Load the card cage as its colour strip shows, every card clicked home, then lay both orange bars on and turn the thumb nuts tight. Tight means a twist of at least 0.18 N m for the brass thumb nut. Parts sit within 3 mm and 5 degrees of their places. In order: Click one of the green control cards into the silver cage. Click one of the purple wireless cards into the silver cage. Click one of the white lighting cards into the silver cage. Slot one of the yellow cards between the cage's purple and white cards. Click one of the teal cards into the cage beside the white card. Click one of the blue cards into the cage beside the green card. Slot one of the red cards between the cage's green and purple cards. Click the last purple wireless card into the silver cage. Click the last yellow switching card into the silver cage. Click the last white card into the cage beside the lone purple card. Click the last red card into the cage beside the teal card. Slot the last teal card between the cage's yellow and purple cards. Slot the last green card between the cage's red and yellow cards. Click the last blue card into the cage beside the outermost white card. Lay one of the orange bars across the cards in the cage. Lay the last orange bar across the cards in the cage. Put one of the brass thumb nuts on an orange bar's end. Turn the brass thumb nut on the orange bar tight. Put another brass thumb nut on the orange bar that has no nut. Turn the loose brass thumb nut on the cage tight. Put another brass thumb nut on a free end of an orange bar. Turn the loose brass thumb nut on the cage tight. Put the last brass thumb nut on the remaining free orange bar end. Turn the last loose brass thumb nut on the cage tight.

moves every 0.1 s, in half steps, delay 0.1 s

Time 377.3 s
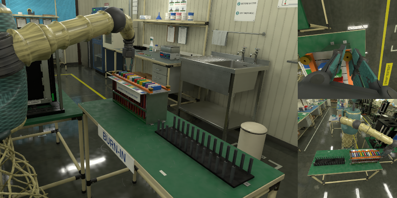C518 R467583652500600498598500518020e459501535

R500498500500574500500e494492502
R500498500500596500500
R502498499500606500500
R502498499499608498500e486486503
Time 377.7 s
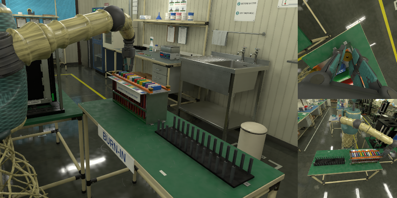C518 R467583652500600498595500468020e458499536

R500496500499606498500
R502496499499606498500
R502496499499606498500e483484507
R502496499499606498500
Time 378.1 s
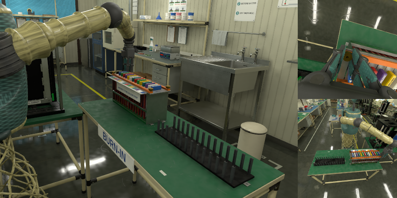C518 R467583652500600499543499410020e455495537

R502496499500606500500
R500496500500604500500e480482508
R500496500497596499500
R500496500497582499500
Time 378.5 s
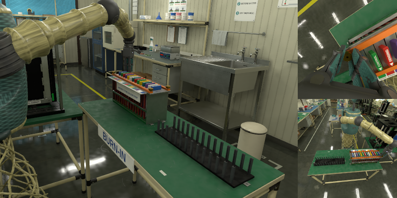C518 R468583652499600499466499406020e451492538

R500496500499564498500e489492504
R502496499500544500500
R502496499500526500500
hold
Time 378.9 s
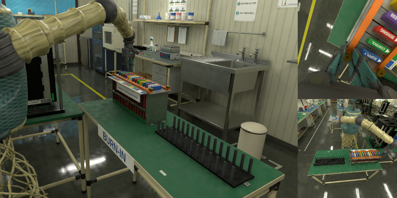C518 R468583652499600499427499431020e449490539

hold
R500498500500526500500
R500498500500544500500
R500498500500534500500
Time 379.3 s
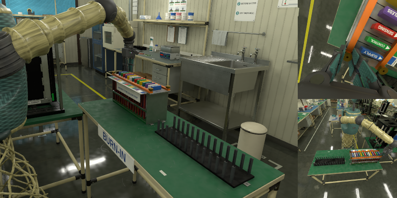C518 R468583652499600498420498439020e448490539

hold
hold
R502498499500504500510
hold
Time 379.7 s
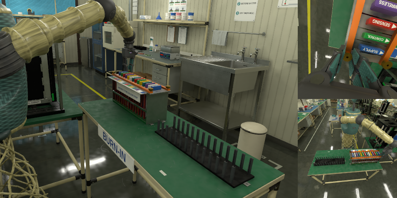C518 R468583652499600499413499451021e447489539

hold
hold
R497498499
R497480499
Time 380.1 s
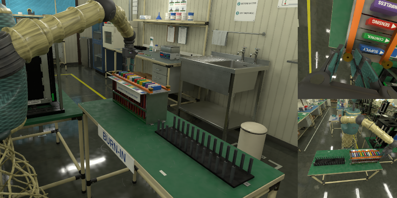C518 R468583652499600499412499452031e447489539

R498458501
R497430499500498500500
R494412496500494500500e495460487
R482404488499478498500e497448477
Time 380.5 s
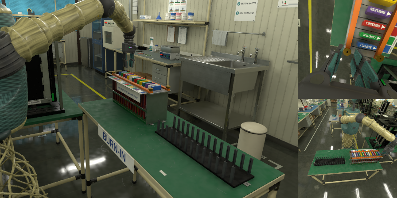C518 R467572652499600499413499451031e446485538

R470412479500460500540
R459426471500442500540
R451442468500434500540
R454458471500440500521
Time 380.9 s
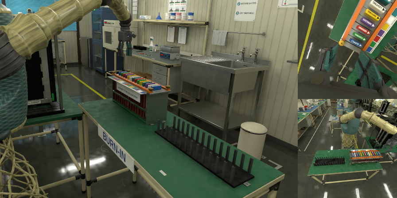C518 R462556648500600499429499430059e446472532

R465470477498452501500e509472475
R475482486498466501500e509488486
R484488491500478500500e506490489
R491494495500490500500
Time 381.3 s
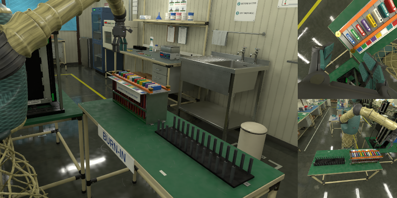C518 R454549643501600499459499409080e447464526

hold
hold
hold
R500500500
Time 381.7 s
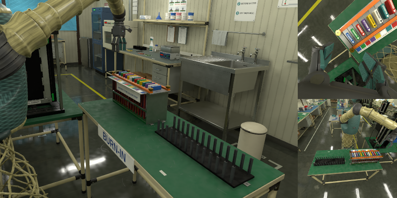C518 R453548642501600499463499407080e447463525

hold
hold
hold
hold
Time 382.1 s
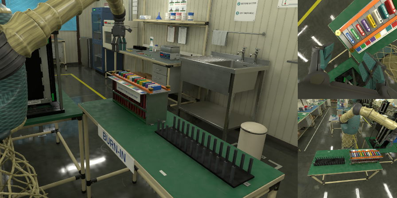C518 R453548642501600499463499407080e447464525

hold
hold
hold
hold
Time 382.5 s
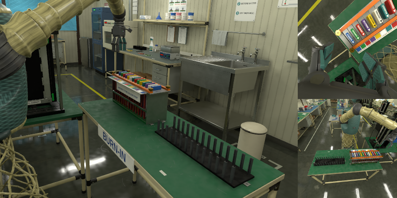C518 R453548642501600499463499407080e447464525

done
